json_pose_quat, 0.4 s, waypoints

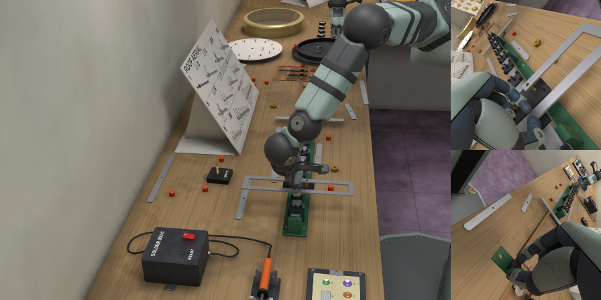R 428 -328 927, 0 -1 -100, -33 95 -1, 3, tips 13 29 104, 13 51 105, 6 38 53, -9 36 47. L 285 516 869, -9 -5 -100, -25 97 -3, 3, tips 15 -27 91, 16 -47 93, 6 -38 53, -9 -36 47. Base. Camera -69 1566 1638, 39 -77 -51, -90 -43 -5
{"right": {"position": [0.428, -0.328, 0.927], "rotation": [0.001, -0.165, 0.986, -0.005], "gripper": 0.003, "thumb": [0.013, 0.029, 0.104], "index": [0.013, 0.051, 0.105], "middle": [0.006, 0.038, 0.053], "ring": [-0.009, 0.036, 0.047]}, "left": {"position": [0.285, 0.516, 0.869], "rotation": [0.046, 0.125, -0.991, 0.019], "gripper": 0.003, "thumb": [0.015, -0.027, 0.091], "index": [0.016, -0.047, 0.093], "middle": [0.006, -0.038, 0.053], "ring": [-0.009, -0.036, 0.047]}, "base": [0.000, 0.000, 0.000]}

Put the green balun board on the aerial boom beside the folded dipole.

{"right": {"gripper": 0.000, "thumb": [0.015, 0.039, 0.101], "index": [0.015, 0.041, 0.102], "ring": [-0.009, 0.037, 0.047]}, "left": {"position": [0.285, 0.515, 0.861], "gripper": 0.000, "thumb": [0.016, -0.033, 0.089], "index": [0.017, -0.041, 0.090]}}
